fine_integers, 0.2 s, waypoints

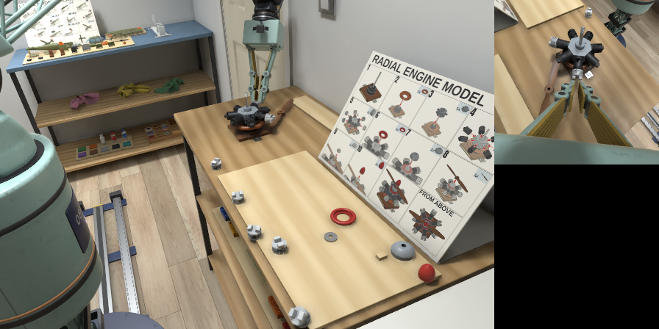R 719 355 866, -33 -39 -86, -76 65 0, 10. Camera 292 -753 1353, 26 80 -53, 93 -36 -9
71866,35470,86568,10958,-23976,3029,1025

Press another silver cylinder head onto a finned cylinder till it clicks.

71788,35165,86468,10958,-23974,3029,1018
